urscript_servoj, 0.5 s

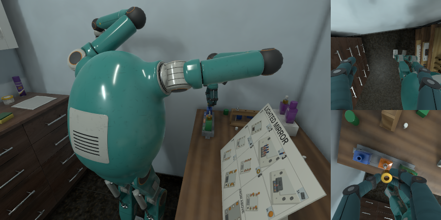R joints 76 91 -64 127 95 -82 -160, 362 -311 146, -1 -1 -100, -83 -56 1, 16, tips 0 -18 145, 12 16 146, -12 16 146. L joints 154 -9 115 132 -126 -82 7, 283 330 319, 0 0 -100, 0 -100 0, 126, tips 0 75 145, 12 -74 147, -12 -74 147. Torso joints 468. Base. Camera -564 -470 559, 81 38 -45, 42 -91 -3
servoj([1.3197, 1.5931, -1.1144, 2.2158, 1.6569, -1.4261, -2.7838]) # right
rq_move(222) # right
set_thumb([0.000, -0.018, 0.145]) # right
set_index([0.012, 0.016, 0.146]) # right
set_middle([-0.012, 0.016, 0.146]) # right
servoj([2.6824, -0.1642, 2.0035, 2.3008, -2.2054, -1.4274, 0.1233]) # left
rq_move(0) # left
set_thumb([0.000, 0.075, 0.145]) # left
set_index([0.012, -0.074, 0.147]) # left
set_middle([-0.012, -0.074, 0.147]) # left
set_torso([0.468])
set_base([0.000, 0.000, 0.0000])

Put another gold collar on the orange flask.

servoj([1.2759, 1.5534, -1.1377, 2.2142, 1.5924, -1.3864, -2.7814]) # right
rq_move(252) # right
set_thumb([0.000, -0.006, 0.141]) # right
set_index([0.012, 0.006, 0.143]) # right
set_middle([-0.012, 0.007, 0.143]) # right
